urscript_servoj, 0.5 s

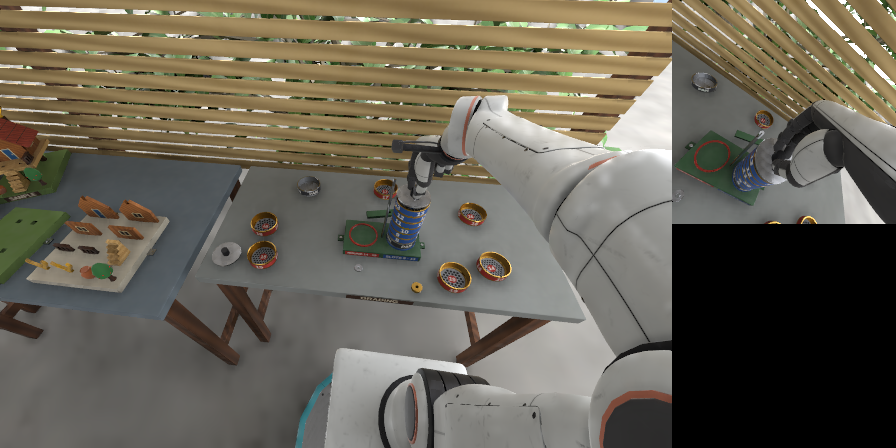R joints 1 -14 123 -9 39 -12, 549 17 261, 0 0 -100, 100 0 0, 11, tips 22 49 176, 33 83 178, 9 81 178, -15 60 80, -31 60 72. Torso joints 475. Base. Camera 17 166 736, 63 8 -77, 12 -99 0
servoj([0.0158, -0.2427, 2.1452, -0.1499, 0.6828, -0.2119])
rq_move(234)
set_thumb([0.022, 0.049, 0.176])
set_index([0.033, 0.083, 0.178])
set_middle([0.009, 0.081, 0.178])
set_ring([-0.015, 0.060, 0.080])
set_little([-0.031, 0.060, 0.072])
set_torso([0.475])
set_base([0.000, 0.000, 0.0000])

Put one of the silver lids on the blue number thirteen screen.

servoj([0.0205, -0.2240, 2.1621, -0.1319, 0.6410, -0.2108])
rq_move(255)
set_thumb([0.023, 0.065, 0.171])
set_index([0.032, 0.076, 0.175])
set_middle([0.008, 0.073, 0.174])
set_little([-0.031, 0.059, 0.072])
set_base([0.000, 0.000, -0.0002])
